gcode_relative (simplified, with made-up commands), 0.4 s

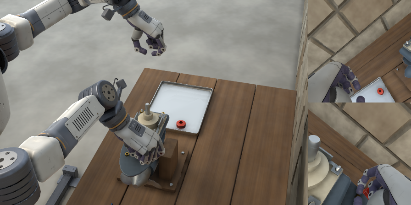R 559 -11 177, 0 1 -100, 100 -9 0, 0, tips 19 35 107, 22 55 109, 7 45 62, -10 43 56, -22 42 51. L 502 314 288, 0 0 -100, -100 10 0, 5, tips 17 -32 106, 18 -61 108, 6 -43 75, -10 -40 66, -21 -39 60. Base. Camera 767 -799 1012, -18 76 -62, 98 20 -3

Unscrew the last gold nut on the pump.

T1 G91 G1 X0.0 Y0.0 Z0.0 A0.0 B0.0 C0.0 S4.8
T1 M100 (thumb) -0.4 -0.7 0.1
T1 M100 (index) -2.8 4.4 -1.1
T1 M100 (middle) 0.0 -2.0 7.2
T1 M100 (ring) 0.3 -0.4 3.0
T1 M100 (little) -0.9 -0.2 2.5
T2 G91 G1 X0.0 Y0.0 Z0.0 A0.0 B0.0 C0.0 S4.7
